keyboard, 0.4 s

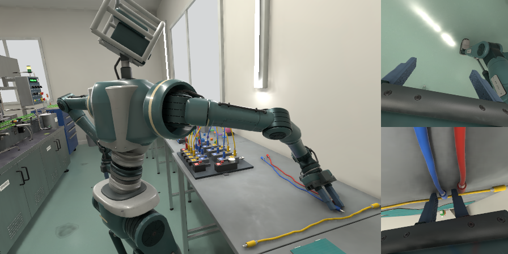R 492 467 657, 26 67 -69, 93 0 36, 29. L -477 541 1070, 1 100 -1, 73 -2 -68, 110. Base. Camera 1332, -1 22 97, 100 6 0

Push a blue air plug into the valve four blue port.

R> d1 f1 x29
